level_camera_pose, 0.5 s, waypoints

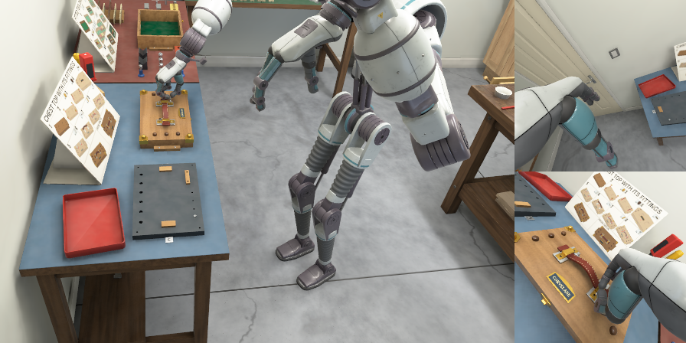R -266 1033 1675, 0 100 -1, -85 0 -52, 0, tips 24 46 133, 27 68 135, 9 56 79. L 112 491 859, 0 100 0, 86 0 51, 119, tips 21 14 152, 30 -130 154, 6 -130 154. Base. Camera 1906, 6 64 77, 99 -10 0
R434758669500600499415500448000t500500500i500500500m500500500 L528623465500600500586500551119t500500500i500500500m500500500 B500500500

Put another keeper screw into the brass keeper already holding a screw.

R434761669499600501415500448000t501505498i501495498
